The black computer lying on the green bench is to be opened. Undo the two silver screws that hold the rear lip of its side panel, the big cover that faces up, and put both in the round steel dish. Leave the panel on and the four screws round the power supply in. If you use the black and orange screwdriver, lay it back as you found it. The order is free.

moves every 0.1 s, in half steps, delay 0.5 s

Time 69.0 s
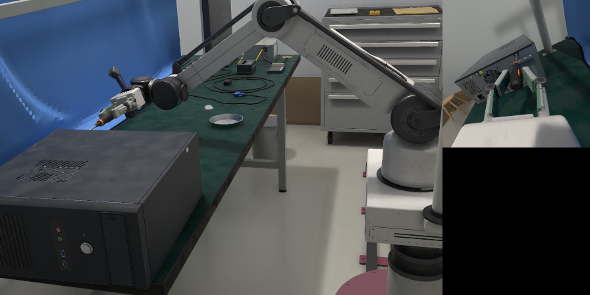C521 R419601584477500403407529522027e535544601

R506500499
R504502500
R500504500
R496504500
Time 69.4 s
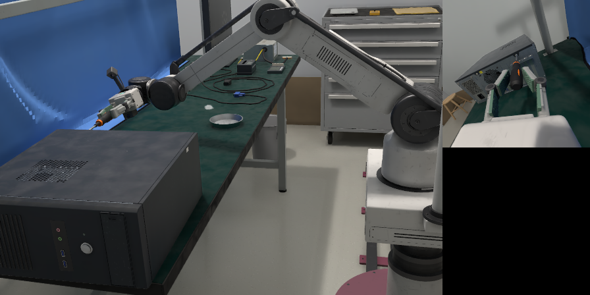C521 R418601584479500402406529520027e534545602

R494504501
R498502500
R502500500
R504498500
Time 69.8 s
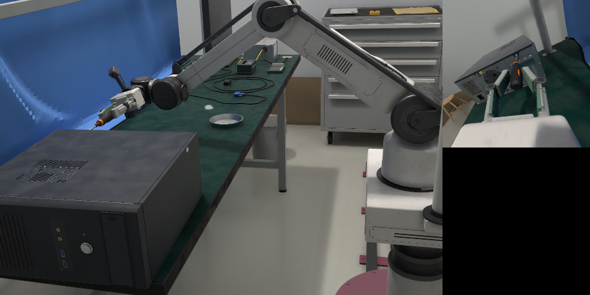C521 R419601584477500403407529522027e535544601

R504496498
R502498498
R500498496
hold
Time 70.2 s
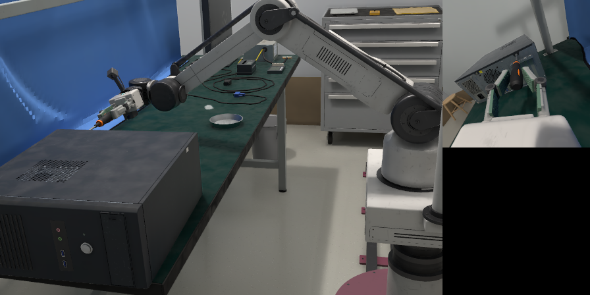C521 R418602584479499402406529520027e534545602

R498500498
hold
hold
R500500498505500522500
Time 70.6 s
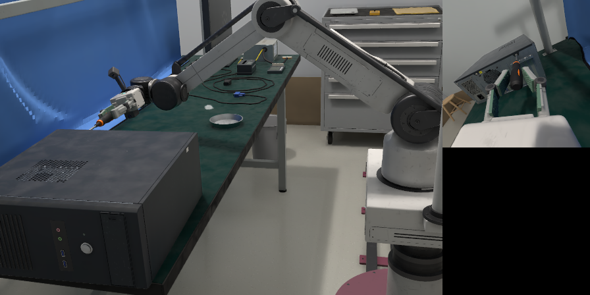C521 R418602584477500403407529522027e534544601

R500500498510500547500
R502500498518500584500
R502498498525500610500
R502500498530500627500
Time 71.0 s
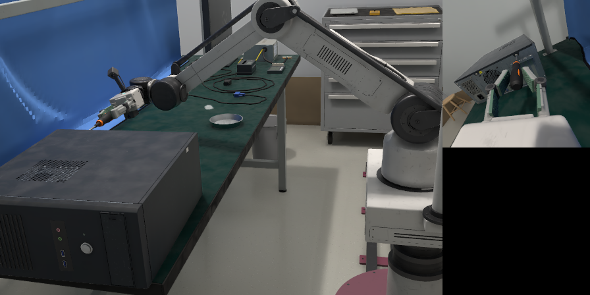C521 R418602584478500402407529521027e534544601

R500500498530498633500
R500502498531498635500
R498502498531498635500
R500502498531500635500
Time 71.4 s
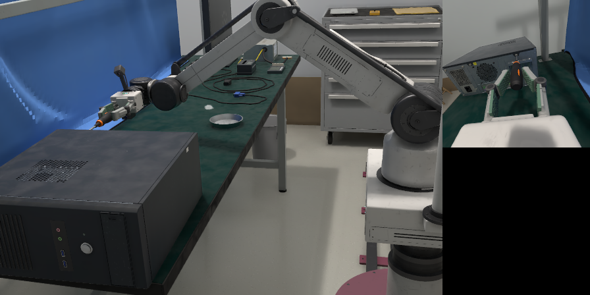C521 R418602584478500403403496522027e534544601

R500502498531500635500
R500502498531500635500
R500502500531500635500
R500502500531500635500
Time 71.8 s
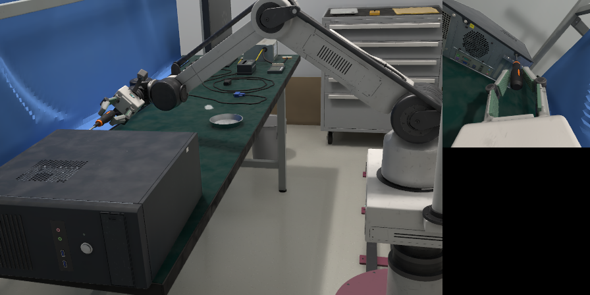C521 R418602584478500402436424514027e534544601

R498500498531500635500
R498498498533500635500
R498498498533500635500
R498500498531500635500
